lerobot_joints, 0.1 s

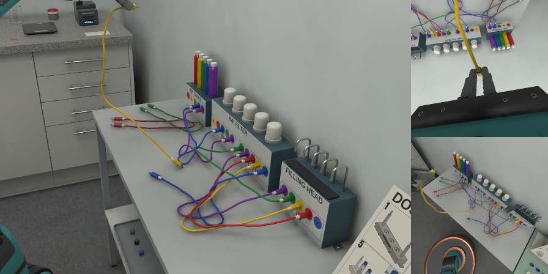R joints -52 -20 91 -28 73 39, 429 307 479, 70 16 -70, -22 97 0, 13. Camera 240 -906 710, 29 84 -46, 95 -32 2
{"j1.pos": -52.1, "j2.pos": -19.8, "j3.pos": 90.8, "j4.pos": -28.3, "j5.pos": 72.7, "j6.pos": 38.7, "grip.pos": 12}

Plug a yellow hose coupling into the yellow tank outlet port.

{"j1.pos": -56.7, "j2.pos": -14.4, "j3.pos": 88.3, "j4.pos": -33.6, "j5.pos": 74.5, "j6.pos": 47.9, "grip.pos": 0}
